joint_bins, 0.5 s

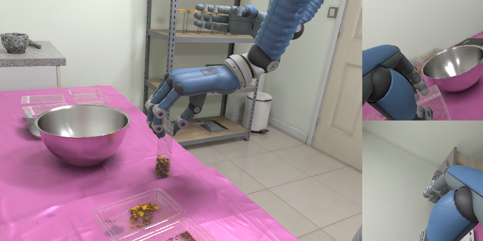R joints 142 37 -1 122 -43 64 85, 751 -324 437, 60 79 10, 80 -60 -7, 154, tips 26 -17 196, 37 167 199, 7 168 200, -22 168 194. L joints 124 -10 24 103 65 60 -19, 772 131 146, 39 10 -92, -71 -60 -37, 29, tips 27 -48 198, 37 -103 200, 7 -102 199, -22 -102 194. Torso joints 224. Camera 527 892 466, 24 -90 -36, -96 -28 8

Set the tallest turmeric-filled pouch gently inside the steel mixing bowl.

128 128 128 128 128 128 128 255 128 128 128 128 128 128 128 128 128 128 128 128 128 128 128 128 128 128 128 23 128 123 128 128 133 128 128 135 128 128 134 128 128
